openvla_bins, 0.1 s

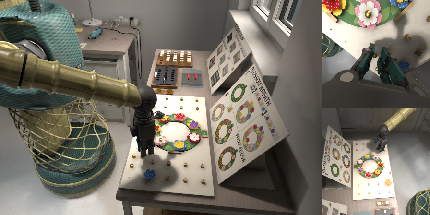R -58 155 839, -1 79 61, 41 56 -72, 19. Camera 694, 0 -79 -61

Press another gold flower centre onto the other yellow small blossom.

128 131 130 128 128 128 42
